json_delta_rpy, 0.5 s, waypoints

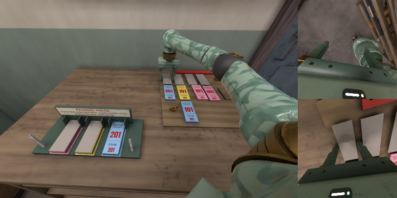R 610 -493 28, -1 -1 -100, -63 -78 1, 62. L 320 403 58, 0 0 -100, 0 -100 0, 110. Base. Head -37 41. Camera 200 -50 385, 60 -45 -66, -60 -80 0

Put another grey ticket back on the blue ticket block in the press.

{"right": {"position": {"x": -0.4, "y": -0.2, "z": 0.7}, "rotation": {"roll": -0.3, "pitch": -0.3, "yaw": 0.0}, "grip": 0.40}, "left": {"position": {"x": -0.2, "y": 0.0, "z": 0.1}}, "base": {"forward": -0.1, "left": -0.1, "turn_left": 0.0}}
